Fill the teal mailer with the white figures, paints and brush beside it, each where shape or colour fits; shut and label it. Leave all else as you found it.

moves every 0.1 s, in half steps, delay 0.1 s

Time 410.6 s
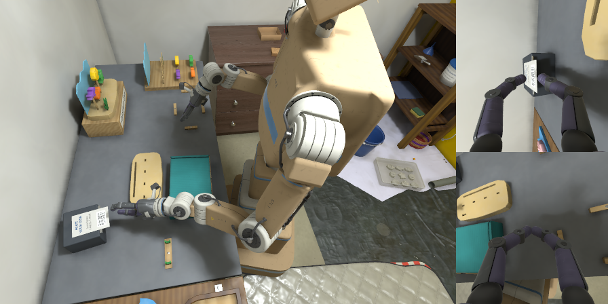C554 R463702436447582479504527596000t500492645i500506646e558671455 L419711334405532504532594513019t500518646i500482647e531668305

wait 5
L504496503
hold
hold
hold
L494508496t500499500i500502500
L486518494t500497499i500505498
Rt500503499i500496499 L480520492t500499500i500502500
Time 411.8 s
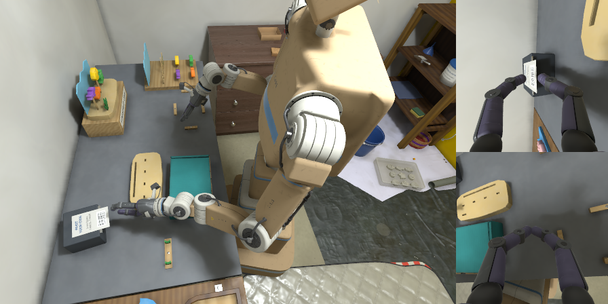C554 R463702436447582479504527596000t500492645i500506646e558671455 L419712333405532504532594512019t500518646i500482647e531668306

L478516489t500497499i500504498
L477510490498502501500t500497501i500503501
L478500491
L480498492500500500500t500497501
L485498492t500495500i500504500
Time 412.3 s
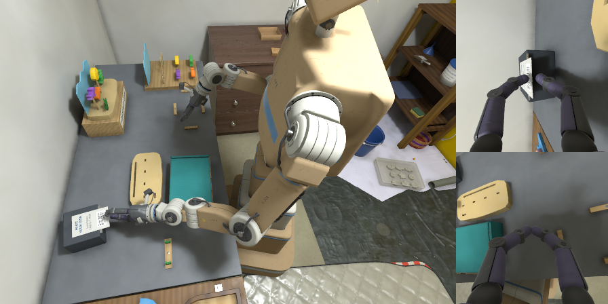C554 R462702436447582479504527596000t500492645i500506646e558671455 L412716331405531504531594512010t500514646i500487646e525667309

L491496496t500495500i500505500
Ri500497498 Lt500495500
Rt500502499 Lt500495500i500505500
Lt500499500i500501500
Lt500497498i500505498
